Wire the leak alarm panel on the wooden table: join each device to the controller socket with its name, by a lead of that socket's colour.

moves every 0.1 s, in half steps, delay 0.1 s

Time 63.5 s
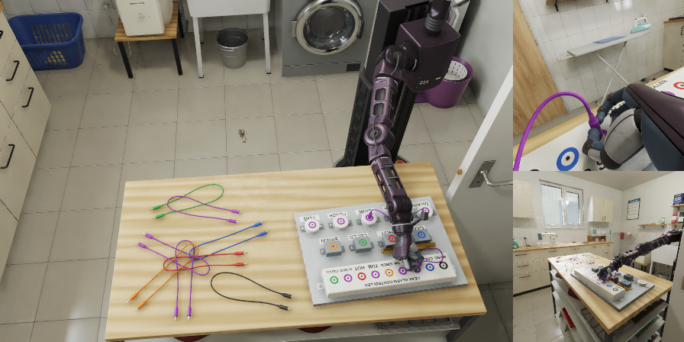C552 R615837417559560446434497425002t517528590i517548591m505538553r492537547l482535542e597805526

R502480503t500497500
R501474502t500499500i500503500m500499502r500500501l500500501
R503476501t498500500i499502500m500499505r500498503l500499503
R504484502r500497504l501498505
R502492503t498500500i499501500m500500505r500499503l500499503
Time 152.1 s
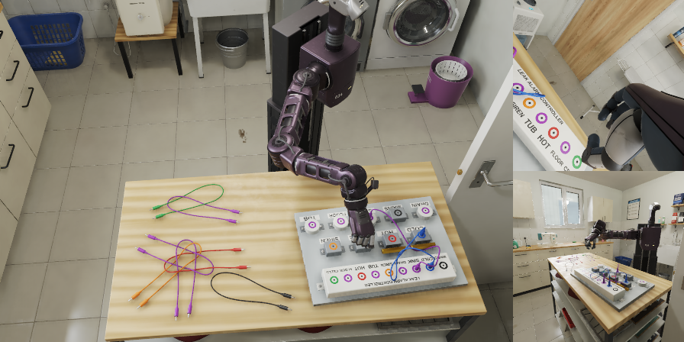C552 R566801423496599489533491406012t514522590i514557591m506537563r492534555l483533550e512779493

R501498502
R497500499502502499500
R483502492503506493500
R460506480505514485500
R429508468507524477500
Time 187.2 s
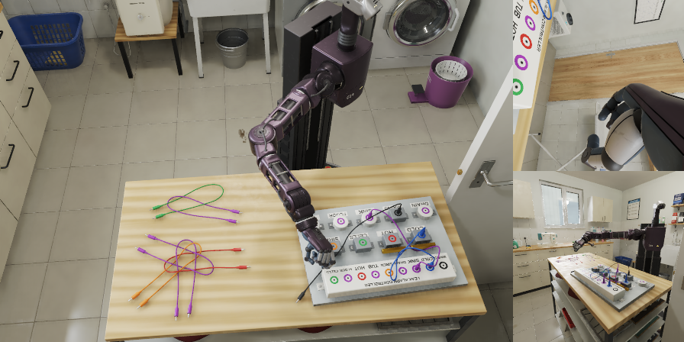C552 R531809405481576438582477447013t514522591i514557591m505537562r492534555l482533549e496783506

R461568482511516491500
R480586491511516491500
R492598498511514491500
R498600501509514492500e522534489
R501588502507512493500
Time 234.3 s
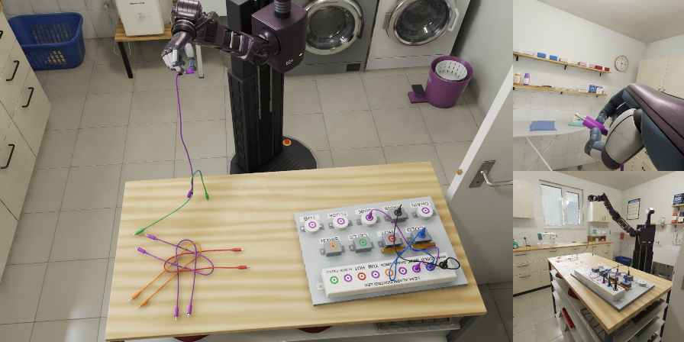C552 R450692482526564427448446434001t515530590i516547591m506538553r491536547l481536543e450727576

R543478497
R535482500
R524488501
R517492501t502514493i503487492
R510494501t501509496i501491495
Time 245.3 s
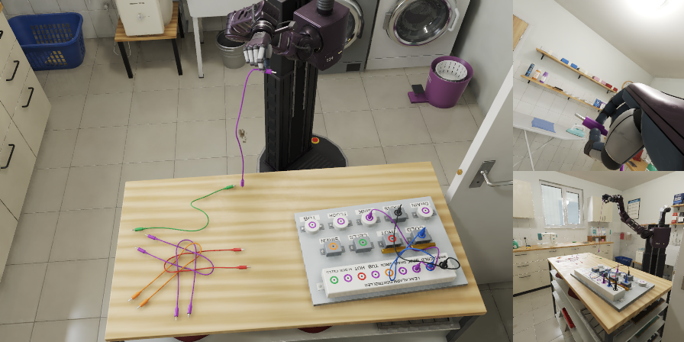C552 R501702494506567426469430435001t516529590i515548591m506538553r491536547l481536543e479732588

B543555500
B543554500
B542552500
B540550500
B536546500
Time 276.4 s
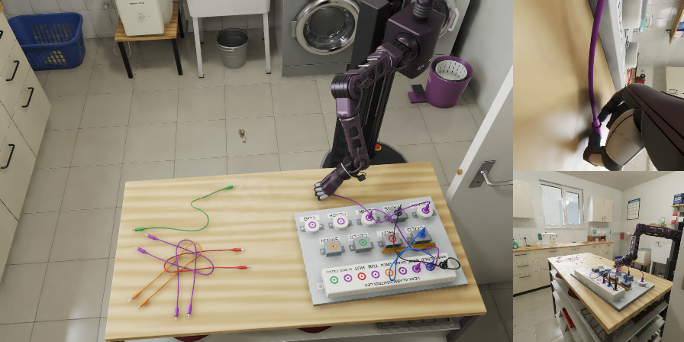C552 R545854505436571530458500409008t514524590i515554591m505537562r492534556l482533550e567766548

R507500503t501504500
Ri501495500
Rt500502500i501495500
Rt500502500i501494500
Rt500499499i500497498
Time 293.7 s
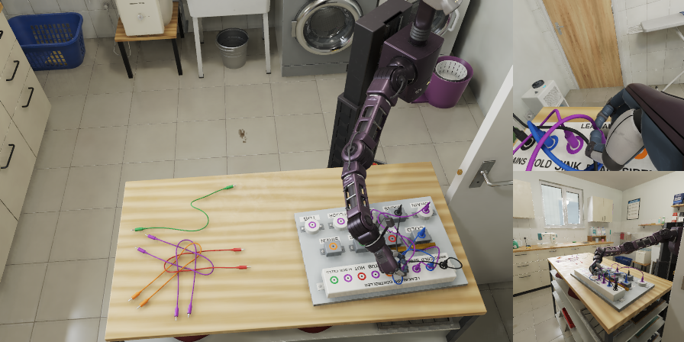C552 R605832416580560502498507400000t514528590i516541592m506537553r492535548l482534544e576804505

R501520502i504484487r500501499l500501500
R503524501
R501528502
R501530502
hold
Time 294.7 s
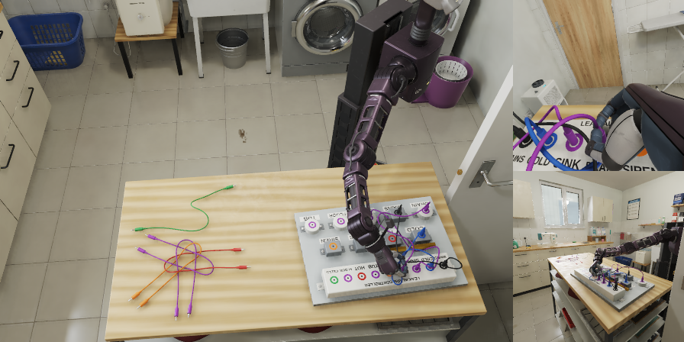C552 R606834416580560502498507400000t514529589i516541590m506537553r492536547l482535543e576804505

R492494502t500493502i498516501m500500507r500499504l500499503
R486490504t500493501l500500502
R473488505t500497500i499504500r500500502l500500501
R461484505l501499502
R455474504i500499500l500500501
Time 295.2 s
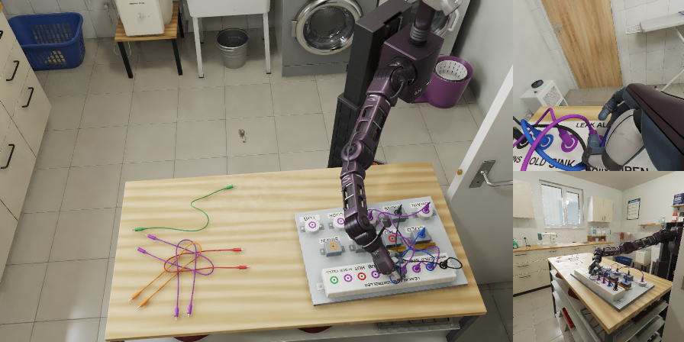C552 R602833416580560502497507400013t514522591i514558592m506537562r492534553l482533548e575803505

R456464506r500500501l500500501
R465446505
R475432506r500499501
R489420505
R496420505
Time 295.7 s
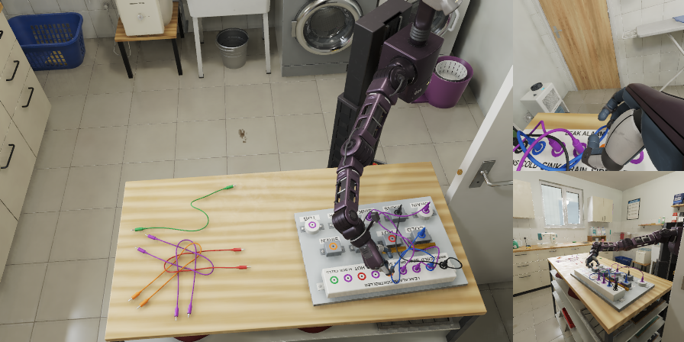C552 R592822416580559502498507400012t514522590i514557592m506537562r492534555l482533550e573796504

R500434504
R502454503
R502476503
hold
hold
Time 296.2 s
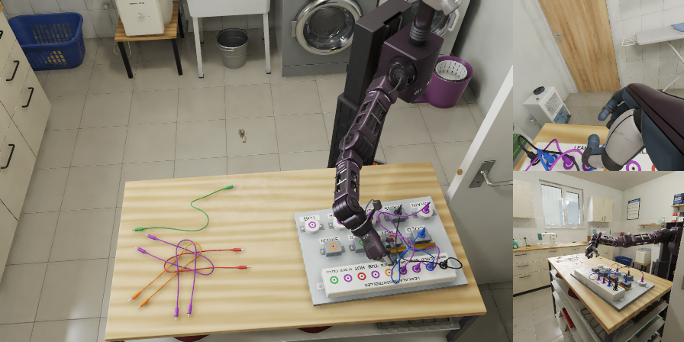C552 R592808416580560502498507400012t514522590i514557592m506537562r492533555l482533550e572790503

hold
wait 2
R503500505
hold
hold
R503498505
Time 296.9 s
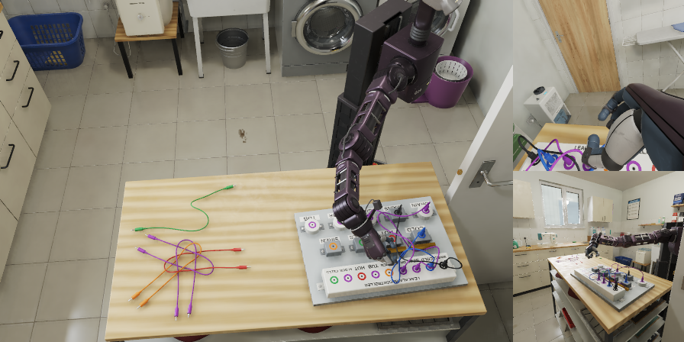C552 R592808416580560502498507400012t514522590i514557592m506537562r492533555l482533550e572790504

hold
hold
B499499500
B497496500
B493491500
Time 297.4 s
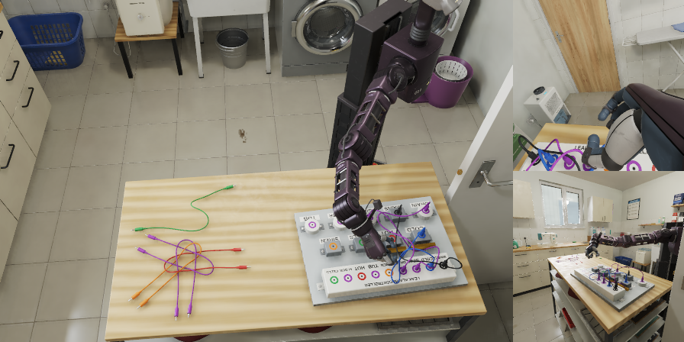C552 R592808416580560502498507400012t514522590i514557592m506537562r492533555l482533550e571790504

B489487500
B485482500
B482477500
B478473500
B475469500
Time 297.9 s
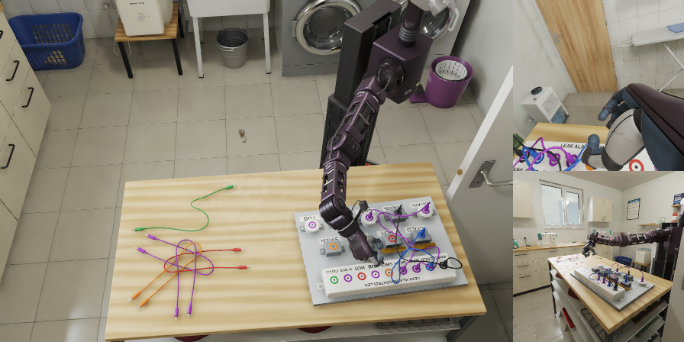C552 R580808416580560502498507400012t514522590i514557592m506537562r492533555l482533550e561790503

B472465500
B469461500
B466458500
B464455499
B462452499
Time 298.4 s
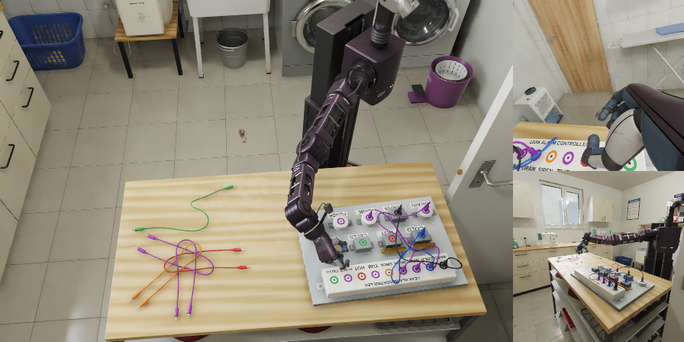C552 R554809414580560502498507400012t514522590i514557592m506537562r492533555l482533550e536790501

B459449500
B458447500
B456445500
B455444500
B454443500
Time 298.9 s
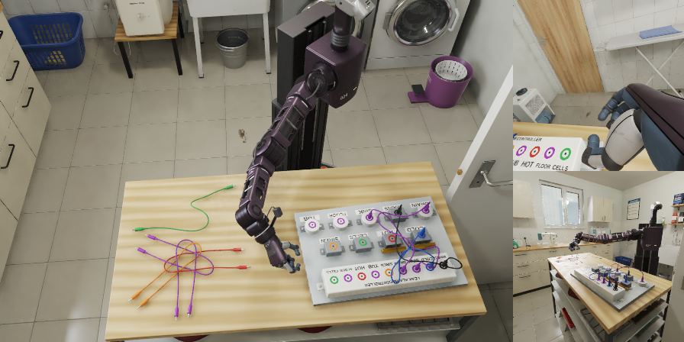C552 R518808411580560502498507400012t514522590i514557592m506537562r492533555l482533550e501790499

B453442500
B452441500
B453441499
B454443499
B454443500
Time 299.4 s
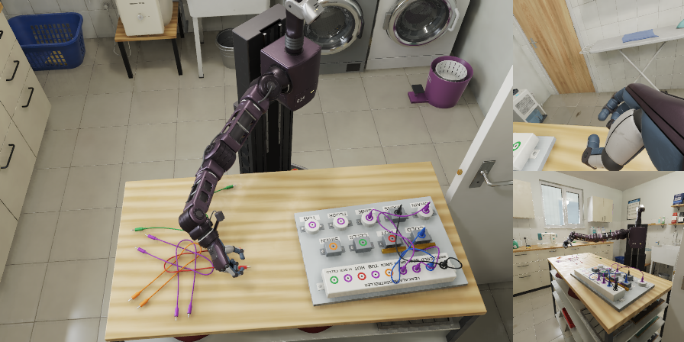C552 R477808409580559502497507400012t514522590i514557592m506537562r492533555l482533550e461790496

B455444500
B457446500
B458448500
B460449500
B462453499
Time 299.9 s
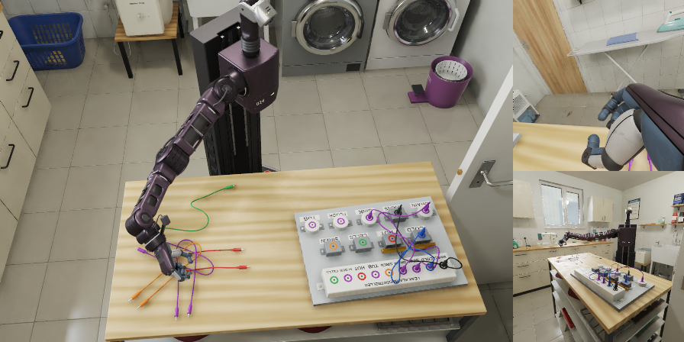C552 R439808406580559502497507400012t514522590i514557592m506537562r492533555l482533550e423790494

B464455500
B466458500
B469461500
B472466500
B476470500
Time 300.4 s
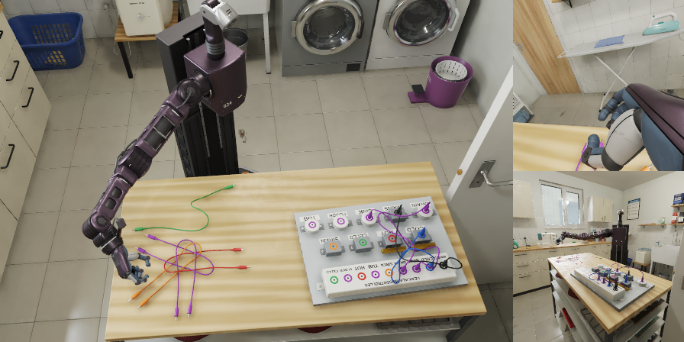C552 R410808404580559502497507400012t514522590i514557592m506537562r492533555l482533550e392790492

B479473500
B482478500
B486483500
B490487500
B493491500
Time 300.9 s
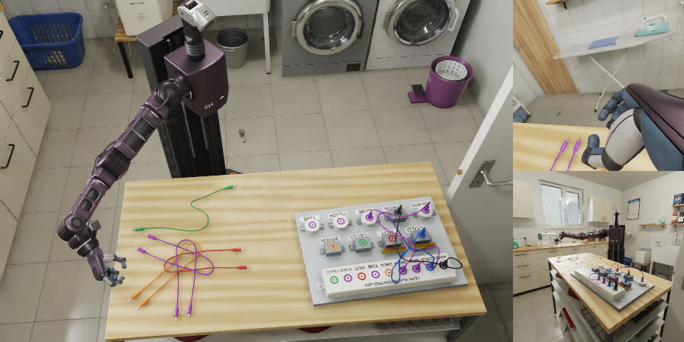C552 R394808403580559502497507400012t514522590i514557592m506537562r492533555l482533550e375790491

hold
hold
hold
hold
hold
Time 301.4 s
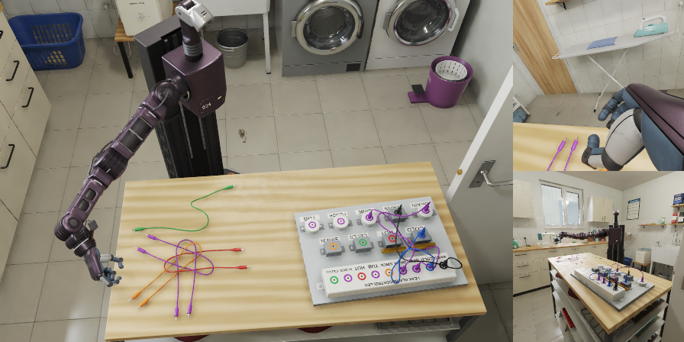C552 R393808403580560502497507400012t514522590i514557592m506537562r492533555l482533550e372790490

hold
hold
hold
R508504502
R514510501498498504500
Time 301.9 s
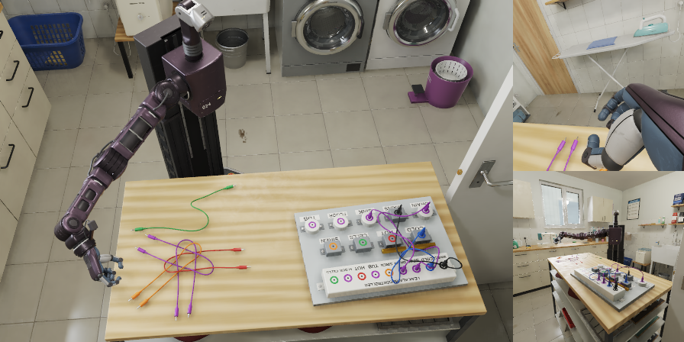C552 R393808403580560502497507400012t514522590i514557592m506537562r492533555l482533550e372790490

R522516498496496509500
R526518496493492516500
R527518495489490521500
R527518495486488527500
R525516494484486531500
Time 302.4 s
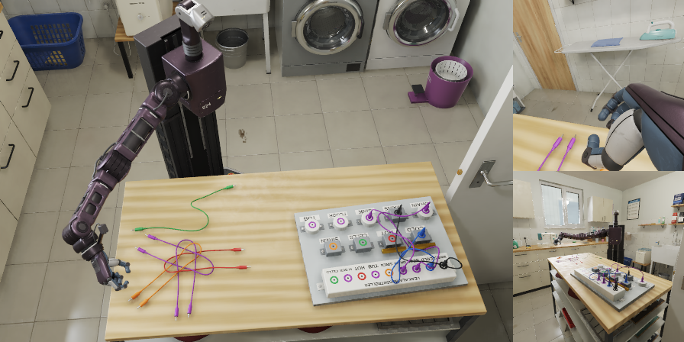C552 R398813401573568503502501400012t514522590i514557592m506537562r492533555l482533550e375792489

R523514495483484534500
R521514496483484534500
R521514496483486534500
R518514496482486532500
R518514496482486532500
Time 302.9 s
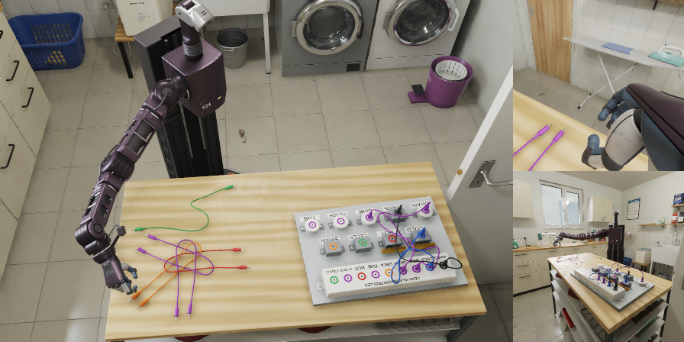C552 R402818399550586500517490402012t514522590i514557592m506537562r492533555l482533550e378792488

R515516498483484534500
R513518499485486533500
R507520500485486533500
R506522501483486534500
R502522503483484534500
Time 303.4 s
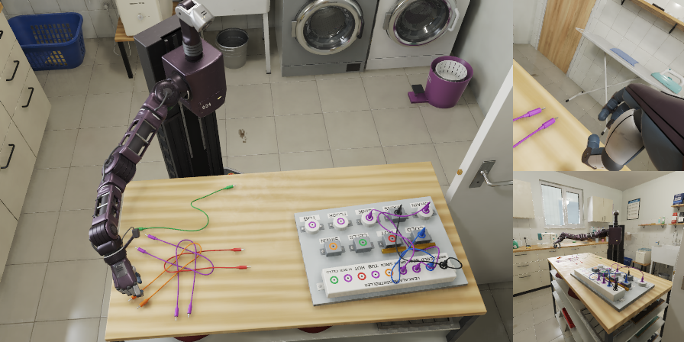C552 R404823397525597492532484407012t514522590i514557592m506537562r492533555l482533550e379794488

R503524505483484534500
R503524505483484534500
R503526505482486532500
R502526503482486532500
R502526503485486533500
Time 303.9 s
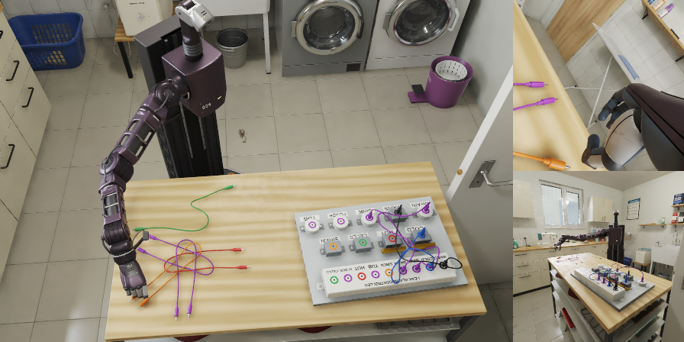C552 R404830397498598479549483415012t514522590i514557592m506537562r492533555l482533550e376797490

R503526505483484534500
R503526505483484534500
R501526506483484534500
R500528504485486533500
R502528503485486533500
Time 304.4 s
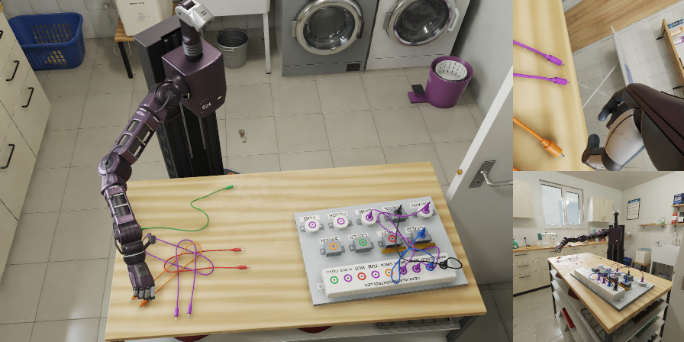C552 R403836397474590464564488424012t514522590i514557592m506537562r492533555l482533550e374799492

R503528505484486531500
R503530505484486531500
R500530504485486528500
R502530503489490523500
R500528504492492517500
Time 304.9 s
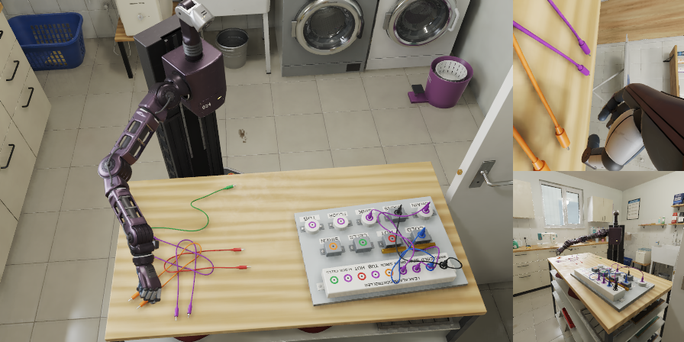C552 R403843397458575449575497434012t514522590i514557592m506537562r492533555l482533550e373801493

R502522503495496510500
R501516502
hold
hold
hold
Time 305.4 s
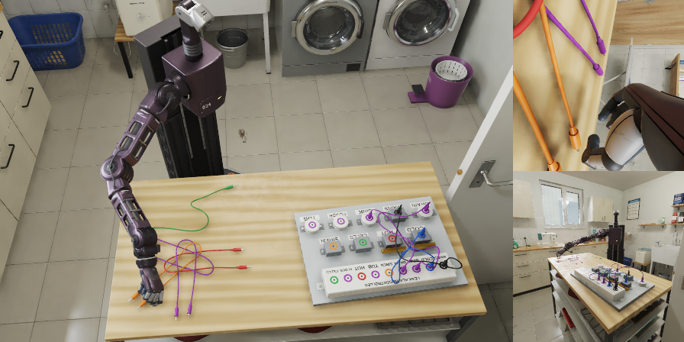C552 R403848397455571446576500435012t514522590i514557592m506537562r492533555l482533550e374804493

hold
hold
R498498501
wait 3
R496502500500504500500i500499500
R491510501499510503500t500504499i500496499r500500499
R488518500499512503500t500501500i500499500r500501500
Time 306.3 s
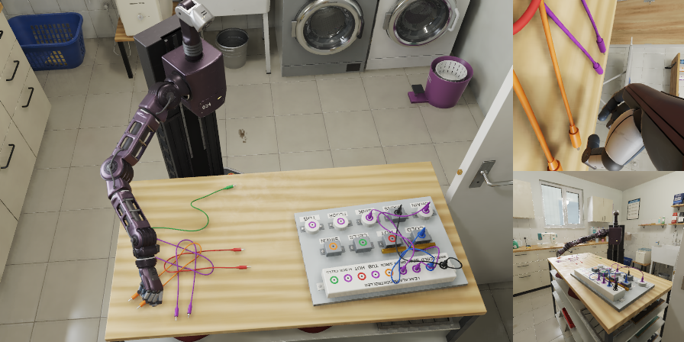C552 R402848397454571446576500435012t514522590i514557592m506537562r492533555l482533550e374804493

R488522500500512500500t501505499i501496498m500500499r500500499
R492520502500508500500t500500501i500501500m499500500r500500501
R497518502
R499516503m500500501
R500510504
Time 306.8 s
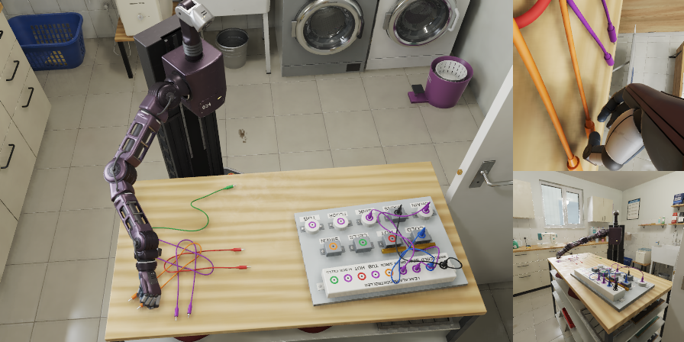C552 R399853397449570450571500429008t514524590i515555591m505537562r492534555l482533550e376807494

R499504506
R499500506
hold
R499500503
Rt501499500
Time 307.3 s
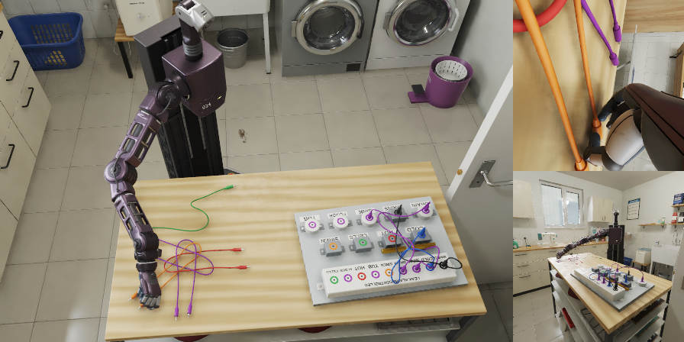C552 R399854397449570450571500429009t514524591i515555591m505537562r492534556l482533550e376808494

hold
hold
R501500506t501504500i501495500
R502500508e494492499
hold
Rt500502500i500495500
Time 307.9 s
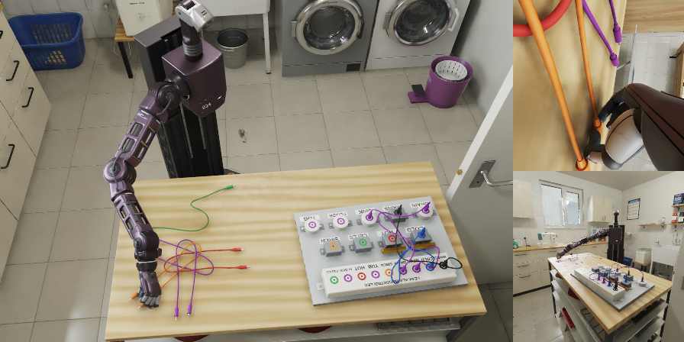C552 R399854398449570450571500429005t515527590i515552591m505537562r492534556l482533550e375807494

hold
Rt500497500i500495500
Rt500500499i500498499r500500499
Rt501505497i501495497m500500498r500500498l500500499
Rt502511495i502492495m500500497r500500497l501500498
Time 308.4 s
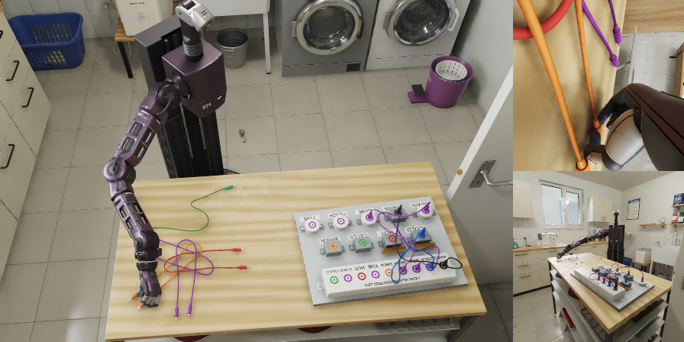C552 R399854398449570450571500429004t514526590i515549591m505537562r492534555l482533550e375807494

R500494504t502514493i503488493
R503484505t502514493i503487492m500500497r500500498l501501498
R503462505i503487493r500500498l501500498
R505440509497498499500t501509496i502491496m500500497r500500498l500500498
R506418510494498499500t500507497i501493497r500500498l500500498
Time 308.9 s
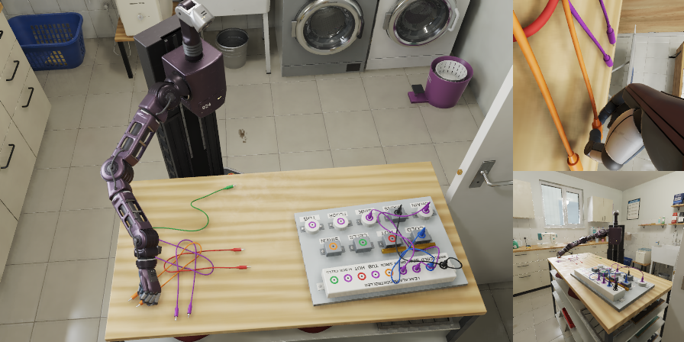C552 R399850399449570450571500429002t515528590i515548591m506537558r492534552l483533547e374805494

R508404514494496499500m500500497r500500498l500500498
R509394515493496500500r500500498
R509390515493496500500m500500498r500500498l500501498
R510390517490496499500
R513392520490496499500m500501498r499501499
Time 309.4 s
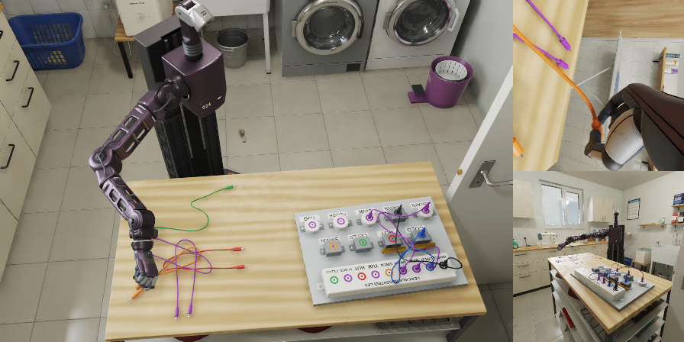C552 R401826401452568445573496431002t515528590i515548592m506537555r492533549l482534544e366794495

R517394525486496499500l500501499
R519396528483496499500
R523398533481494500500t501509496i502492495r500501499
R525398536481494500500t501510495i502490494
R525400536478496499500t501512494i502489493r500501499
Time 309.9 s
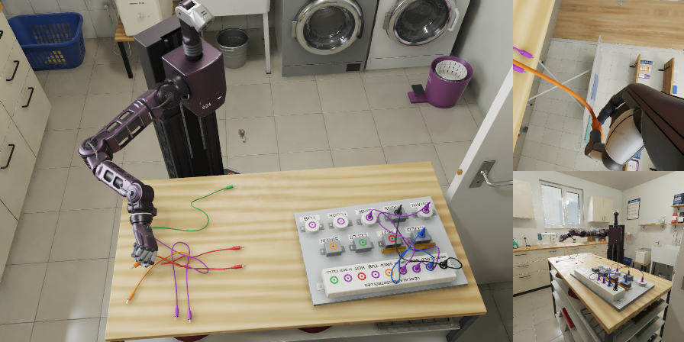C552 R406800407454560434576487436002t515528590i516548592m506538553r491535548l482535543e361784497

R526400535478496499500t502514493i503487492r500501499
R526400535478496499500t502515492i502486491
R527402537476496499500t502512494i501489494r500501500
R527402537473496498500i502489494
R522418531477496497500t500501503i499500503m500499510r500498509l500498508
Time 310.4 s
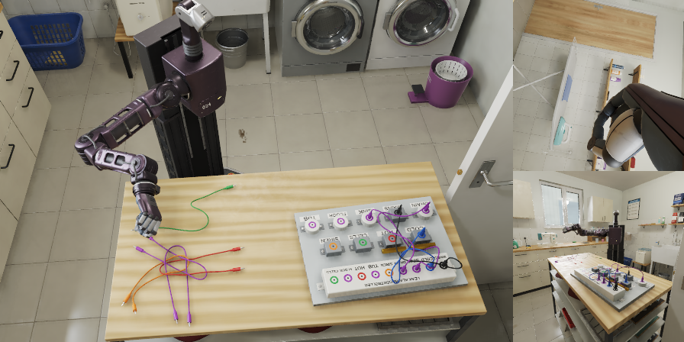C552 R412775416457546422577474442000t514534588i516542589m506538553r492536547l482535542e359779498

R513454518t500502502
Rt501500501i500500501
Rt502507495i502492495m500500501r500500501l500500501
R501500502t502508495m500500498r500500498l501500498
R498504501t501505497i501495497r500500498l501500498
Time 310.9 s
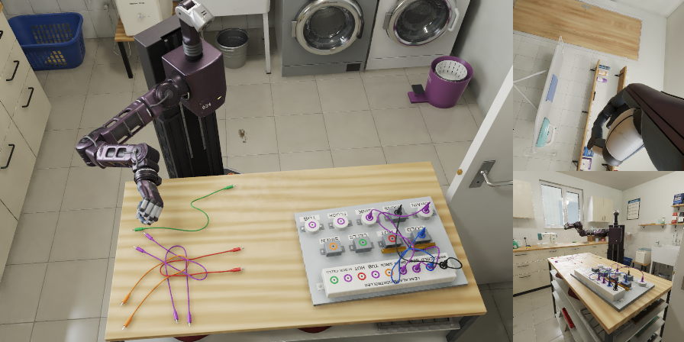C552 R414767418459540418578469445000t515534590i516542591m506537562r492534555l482533550e360780498

R494510499503500501500t500497499i499505499m499500500r500500499l501500500
R486526492507498500500t500489501i499513501m499500502r500500502l500500501
R477544486511496503500t500487502i498515501
R466562479514494503500t500490501m500500501l500500501
R458576474517494504500t500496500
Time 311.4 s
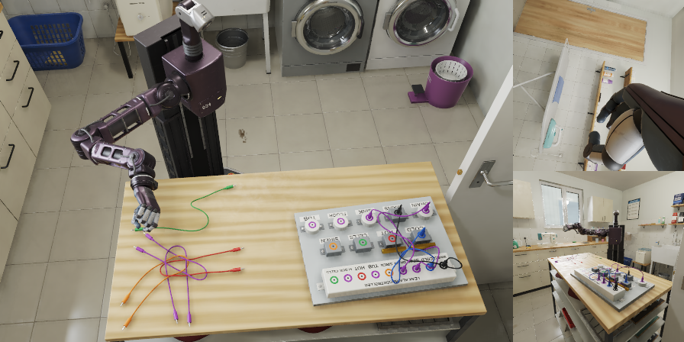C552 R411773416460544420579473445009t515524591i515555592m505537562r492534555l482533549e357775501

R453586473518492503500t500499499
R452590471521490504500i500499500
R450590472521490504500i500499500
R452590471519490505500
R452592471518490503500
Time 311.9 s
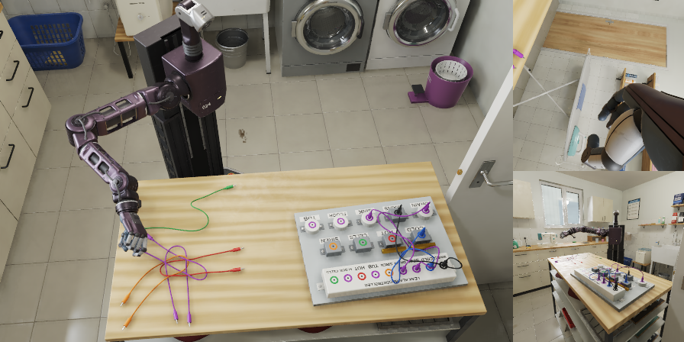C552 R398795409464556425584484448012t514522590i514557592m505537562r492534556l482533550e353767506

R452590471518490503500
R455590473518490503500
R462594476517490504500
R471598483515490505500
R477600489514490503500
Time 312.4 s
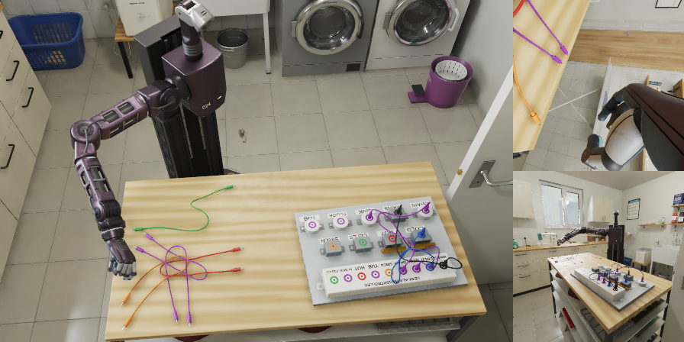C552 R387819402469566431588494454012t514522590i514557592m505537562r492534556l482533550e356770502

R487600494511490503500
R496598498509490504500
R501586502507492503500
R504570502504494502500
R502546503
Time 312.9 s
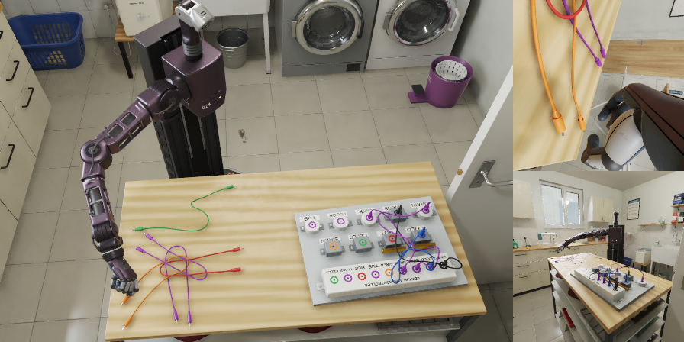C552 R385842401472571435592499460012t514522590i514557592m505537562r492534556l482533550e360789499

R502528503e510522496
R502512503
hold
hold
hold
R501506502501504502500t500501500i500498499
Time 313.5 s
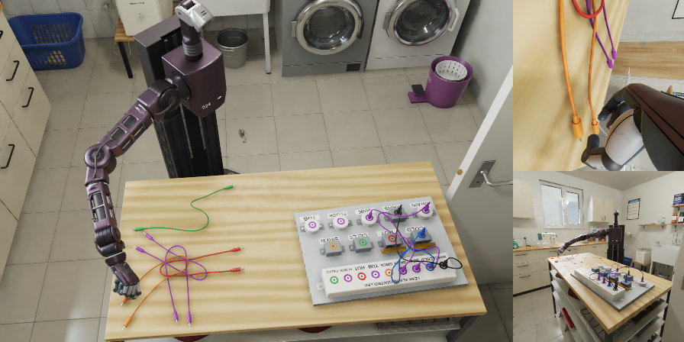C552 R385848401472571435592500461012t514522590i514557592m505537562r492534556l482533550e361795499

R499516503501510502500t500505499i501495498m500500499r500500499l500500499
R500524504500512500500t500503499i501497499m501500500l500501500
R502528503500510500500t500507498i501494498m500500498r500500498l500500499
R502524503500506500500t500499501i500502501m500500501r500500501l500500501
R502516503r500500501
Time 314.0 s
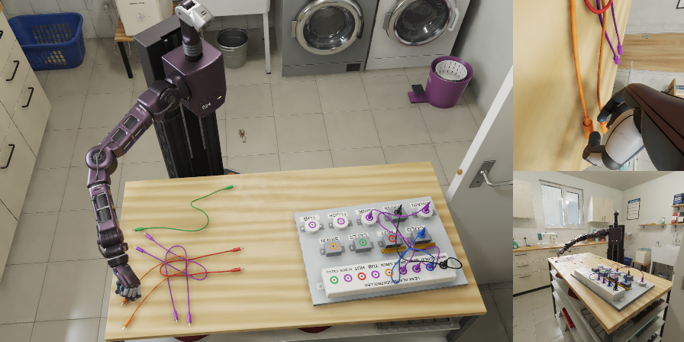C552 R384852401468571437589500455006t514526589i515553590m506537561r492534555l482533549e363796498

R502508503
hold
Ri499501501
hold
hold
